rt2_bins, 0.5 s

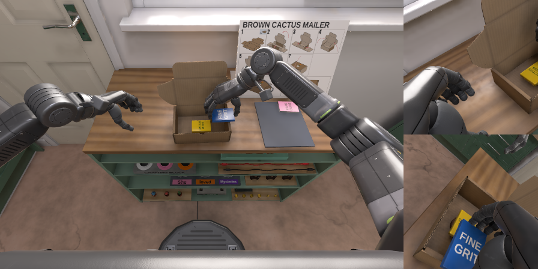R 498 -75 893, 0 -1 -100, -5 100 -1, 75, tips 16 2 125, 21 91 125, 4 92 125, -13 92 122, -27 88 109. L 442 214 942, 2 -34 -94, -98 19 -9, 56, tips 15 -12 124, 21 -82 125, 4 -83 125, -12 -83 122, -28 -84 109. Base. Head 0 55. Camera 75 1 1400, 55 0 -83, 0 -100 0

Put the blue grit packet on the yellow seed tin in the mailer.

0 130 177 84 128 128 129 95 128 128 128 128 128 128 128 128 128 128 128 128 128 128 128 128 129 128 128 128 128 106 128 128 128 128 128 128 128 128 128 128 128 128 128 128 128 128 128 128 128 128
